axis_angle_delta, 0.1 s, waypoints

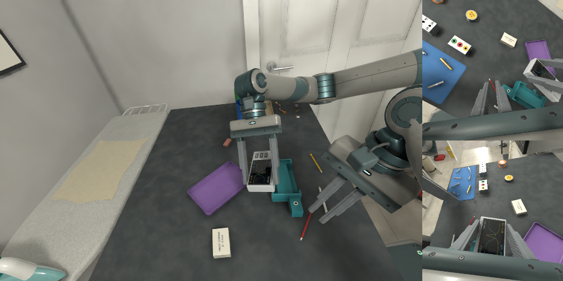R 666 -214 124, 10 64 -76, 90 -38 -21, 70. L 571 -91 134, 36 -8 -93, 45 -86 25, 16. Camera 755 133 563, 4 -78 -62, -98 9 -18

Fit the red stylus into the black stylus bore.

right position: 6.8 2.4 1.7; rotation: 0.24 0.57 -0.78 14.0; gripper: 6.0
left position: -0.3 -2.1 -2.7; rotation: 0.04 0.76 0.65 15.3
